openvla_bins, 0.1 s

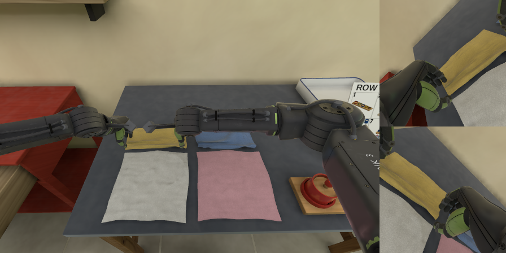R -32 49 641, -1 69 72, -13 -72 68, 32, tips 15 23 125, 21 71 126, 4 71 125, -13 71 121, -27 73 110. L -233 49 644, 0 69 73, -8 72 -69, 32, tips 15 -23 124, 21 -70 125, 4 -70 125, -12 -70 122, -28 -72 110. Base. Head 0 46. Camera 574, 0 -69 -72

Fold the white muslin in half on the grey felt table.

128 128 127 128 128 128 85 128 128 128 128 128 128 128 128 128 128 128 128 128 128 128 128 128 127 128 128 128 85 128 128 128 128 128 128 128 128 128 128 128 128 128 128 128 113 128 128 128 128
